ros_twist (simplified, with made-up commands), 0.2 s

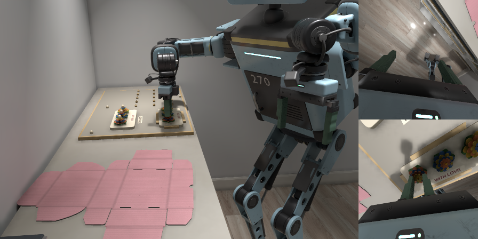R 391 -290 67, -1 0 -100, -72 -70 1, 22. L 450 394 214, 0 0 -100, 0 -100 0, 110. Base. Camera 1064 824 491, -52 -79 -33, -83 55 -2

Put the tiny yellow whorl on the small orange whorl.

right_twist: {linear: {x: 0.002, y: 0.002, z: -0.027}, angular: {x: 0.00, y: 0.00, z: 0.00}}
right_gripper: {position: 0.018}
left_twist: {linear: {x: 0.000, y: 0.000, z: 0.000}, angular: {x: 0.00, y: 0.00, z: 0.00}}
left_gripper: {position: 0.110}
cmd_vel: {linear: {x: 0.000, y: 0.000}, angular: {z: 0.00}}
